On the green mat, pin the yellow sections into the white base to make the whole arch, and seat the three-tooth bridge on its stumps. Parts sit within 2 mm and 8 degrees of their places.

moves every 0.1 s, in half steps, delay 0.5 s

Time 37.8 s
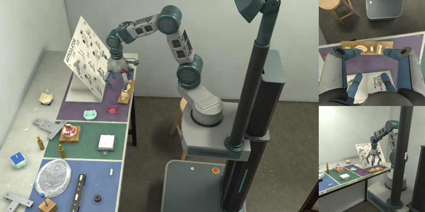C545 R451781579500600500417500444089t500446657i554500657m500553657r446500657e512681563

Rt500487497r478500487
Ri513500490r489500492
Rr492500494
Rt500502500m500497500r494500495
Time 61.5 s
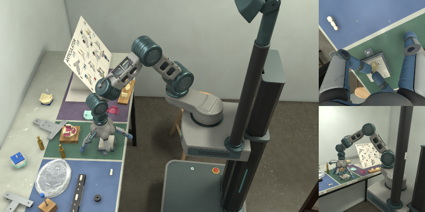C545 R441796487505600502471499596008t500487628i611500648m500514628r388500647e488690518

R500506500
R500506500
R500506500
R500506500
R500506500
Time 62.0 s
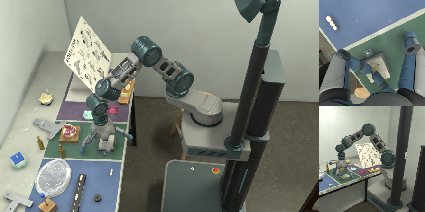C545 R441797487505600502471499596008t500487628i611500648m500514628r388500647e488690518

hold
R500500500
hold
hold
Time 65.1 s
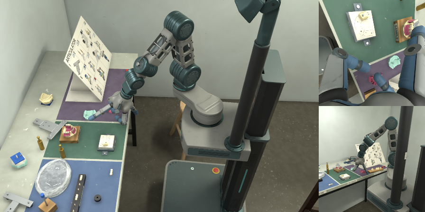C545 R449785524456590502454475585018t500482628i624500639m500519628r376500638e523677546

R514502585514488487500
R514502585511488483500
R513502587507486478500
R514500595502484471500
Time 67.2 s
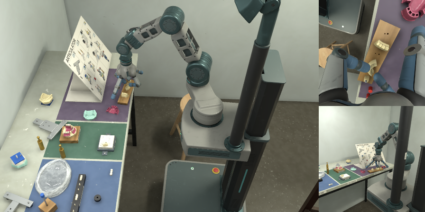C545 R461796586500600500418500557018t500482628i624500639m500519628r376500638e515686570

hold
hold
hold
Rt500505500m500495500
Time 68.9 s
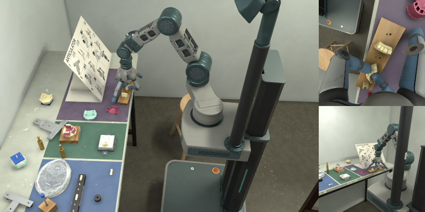C545 R461801585500600500418500557009t500486628i618500643m500514628r381500642e512688570

R500440471508500519500
R498440445511498532500
R496454417516496544500
R493472403513496542500
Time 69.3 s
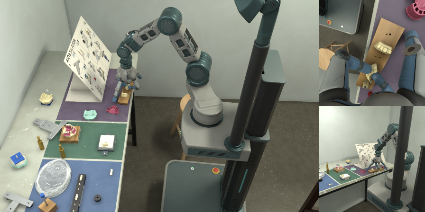C545 R461799585500600500418500557009t500486628i613500647m500514628r387500647e514687570

R493484401507496533500
R490494408501496522500
R492498414499496515500
R490498416496496509500
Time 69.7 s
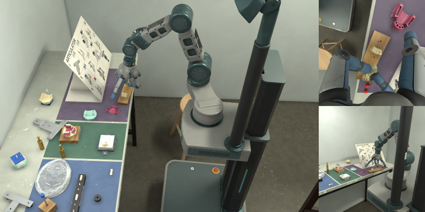C545 R460788577483598507419482556009t500486628i612500648m500514628r388500648e525681565

R490500414495496505500
R490500416493496504500
R490500416492496502500
R488498417493494497500
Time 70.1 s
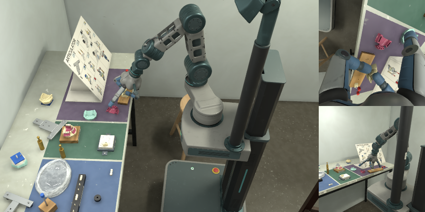C545 R457785557461591511424461553009t500486628i612500648m500514628r388500648e535677557

R486498417494494493500
R484496417494494489500
R484494416495494485500
R483492412497494478500
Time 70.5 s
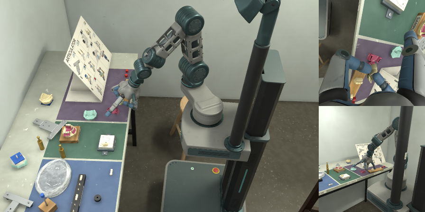C545 R454785537457590506425460552009t500486628i612500648m500514628r388500648e531677552

R479492404498494472500e436518450
R476494401499494466500e424528443
R478500407502494463500
R479512421503494465500
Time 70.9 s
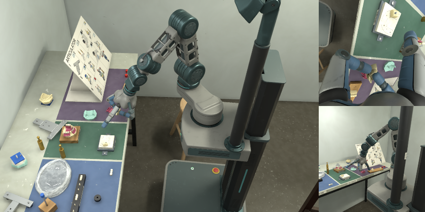C545 R452784521462593501421467551009t500486628i612500648m500514628r388500648e525677547

R483530440502496473500
R491540467501498484500
R497540486
R500528498
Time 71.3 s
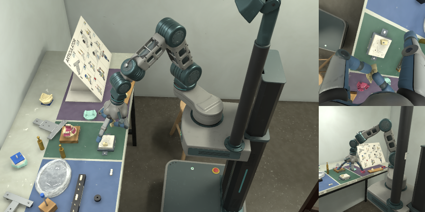C545 R447783498487599499412489547009t500486628i612500648m500514628r388500648e507682533

hold
R500502500
R500500500
hold
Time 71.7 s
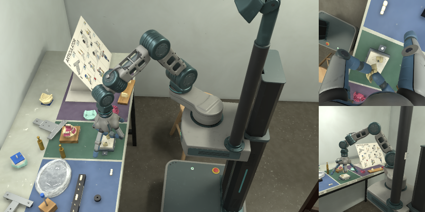C545 R445791490501600500411501545009t500486628i612500648m500514628r388500648e495688525

hold
hold
R500508500503500503500
R500514500505500505500
R500514500
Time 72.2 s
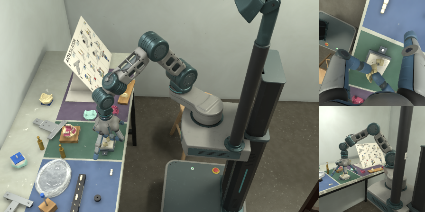C545 R445792490501600500411501545009t500486628i612500648m500514628r388500648e495689525

R500512500502500502500
hold
hold
hold
hold
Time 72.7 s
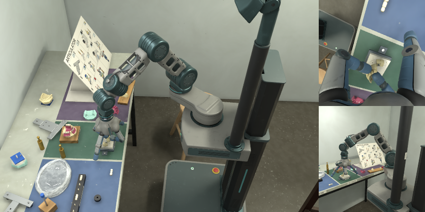C545 R445794490499600502411498545009t500486628i612500648m500514628r388500648e495689523

hold
R500502500500500498500
R500504500499500496500
R500504500
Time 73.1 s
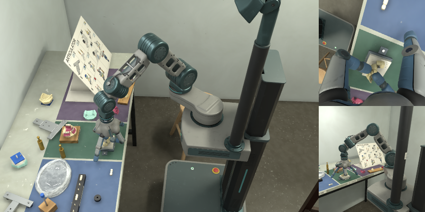C545 R445795490498600503411497545009t500486628i612500648m500514628r388500648e494690523

hold
hold
hold
hold
hold
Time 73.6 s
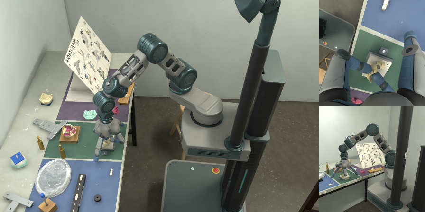C545 R445796490500600502411499545009t500486628i612500648m500514628r388500648e494690523

R500504500
R500506500
R500506500
R500506500
R500508500
R500508502
R500506502
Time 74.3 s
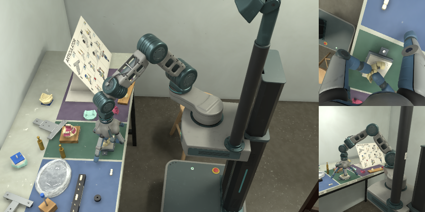C545 R445796490500600502411499545009t500486628i612500648m500514628r388500648e493690522

R500504500
hold
R500500500
hold
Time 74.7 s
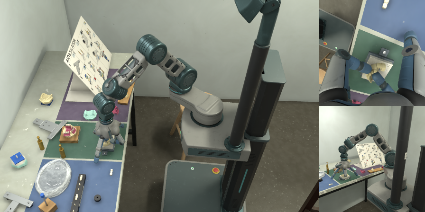C545 R445798490500600502411499545009t500486628i612500648m500514628r388500648e493691522

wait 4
Rm500498498
Rt500501500m500499500
Rt500498500m500502500
Rt500496500m500504500
Rt500496500m500504500
Rt500497500i505500496r495500496
Ri508500494r492500494
Ri509500493r491500493
R500494500i507500494r493500494
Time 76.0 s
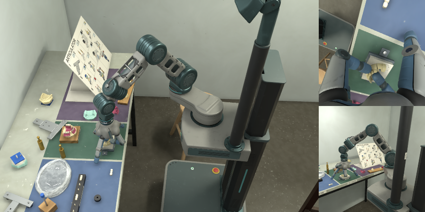C545 R445798490500600502411499545011t500485628i612500648m500515628r388500648e493691522

R500478500i504500496m500500499
R502460508499502504500
R506450529497510515500i502500498
R512450557496518528500r499500499
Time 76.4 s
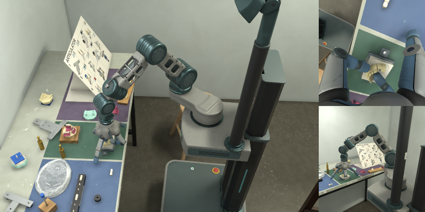C545 R445799490500600502411499545018t500481628i618500644m500518628r382500643e493691522

R517464586494528540500
R521482604491534545500
R521494604490534539500
R517498597493532532500
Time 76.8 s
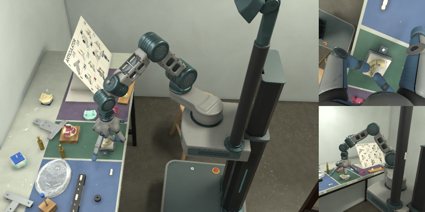C545 R445793491497600502412497547018t500481628i623500639m500518627r377500639e495689523

R513498589495530524500
R514498585496528517500
R514498585497528513500
R512498585498528509500e537502527
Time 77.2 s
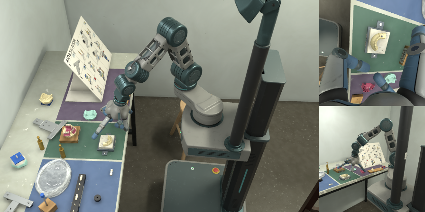C545 R449786512466594500430475567018t500481628i624500638m500518627r376500638e518679541

R512498583497528505500
R514498585497528503500
R512498583496528499500
R512500583495528497500
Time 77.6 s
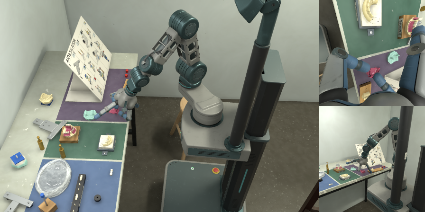C545 R451786529454589505448469580018t500481628i624500638m500518627r376500638e526678547

R512498585493528495500
R510498586492528493500
R511498588490528490500
R512498592486530485500
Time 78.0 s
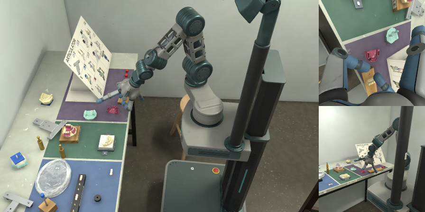C545 R455785549454588513469470590018t500481628i624500638m500518627r376500638e534677554

R512498602481532478500
R511500606478534474500
R510506602477532470500
R509516588479528470500
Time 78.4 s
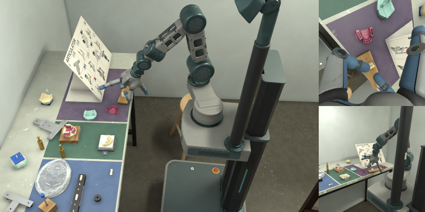C545 R458785568461591516487477597018t500481628i624500638m500518627r376500638e536677559

R506532564485522477500
R505542540491514486500
R504542518496506493500
R501534504
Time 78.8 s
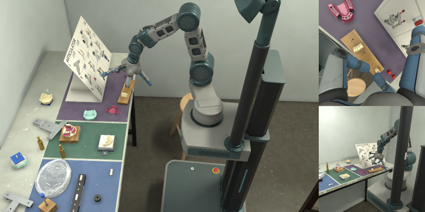C545 R461785589482598508508493599018t500481628i624500638m500518627r376500638e530680567

hold
hold
R500500500
hold
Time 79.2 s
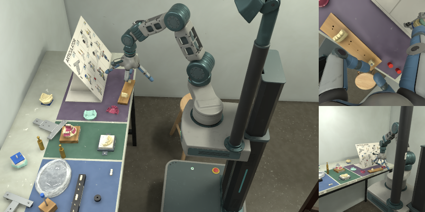C545 R463793599495600501519500598018t500481628i624500638m500518627r376500638e519686575

R500500500
hold
R500504500
R500516498
